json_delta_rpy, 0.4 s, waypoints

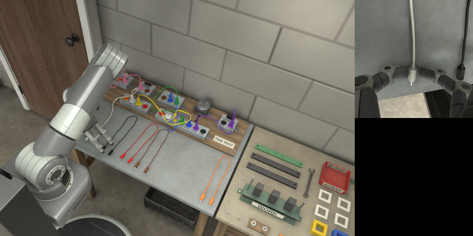R 430 182 8, -2 -11 -99, -17 -98 11, 17, tips 0 -21 158, 30 125 157, 0 19 160, -30 124 157. Base. Camera -219 -559 1289, 59 25 -77, 46 -89 6

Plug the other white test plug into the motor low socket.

{"arm": {"position": {"x": 0.2, "y": -0.2, "z": -0.7}, "rotation": {"roll": 0.0, "pitch": 0.0, "yaw": -0.1}, "grip": 0.05, "thumb": {"thumb_x": 0.0, "thumb_y": 5.0, "thumb_z": 0.0}, "index": {"index_x": 0.0, "index_y": 0.9, "index_z": -0.5}, "middle": {"middle_x": 0.0, "middle_y": -5.0, "middle_z": 0.0}, "ring": {"ring_x": 0.0, "ring_y": -0.3, "ring_z": 0.4}}}
